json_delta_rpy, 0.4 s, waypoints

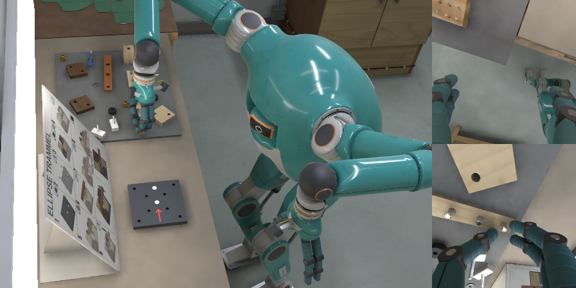R 445 -198 38, 17 16 -97, -17 98 13, 16, tips 0 -17 145, 12 16 146, -12 16 146. L 353 463 238, 0 0 -100, 0 -100 0, 126, tips 0 75 145, 12 -74 147, -12 -74 147. Base. Camera 929 986 1339, -37 -57 -73, -89 46 9

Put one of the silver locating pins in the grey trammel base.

{"right": {"position": {"x": -0.2, "y": -0.1, "z": -2.1}, "grip": 0.06, "thumb": {"thumb_x": 0.0, "thumb_y": 3.8, "thumb_z": -0.2}, "index": {"index_x": 0.0, "index_y": -4.0, "index_z": 0.0}, "middle": {"middle_x": 0.0, "middle_y": -4.0, "middle_z": 0.0}}, "left": {"position": {"x": -0.1, "y": 0.0, "z": 0.0}}, "base": {"forward": -0.1, "left": -0.1, "turn_left": 0.0}}
